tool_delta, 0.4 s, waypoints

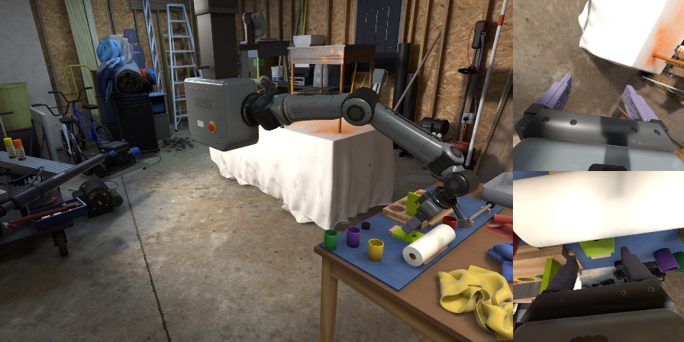R 488 551 933, -35 85 40, -76 0 -65, 78. L 165 418 1998, 42 81 41, 54 -59 60, 94. Base. Camera 613, -1 35 94, 100 4 0

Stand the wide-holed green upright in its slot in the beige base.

R514501531500501500500 L500500500 B500500500
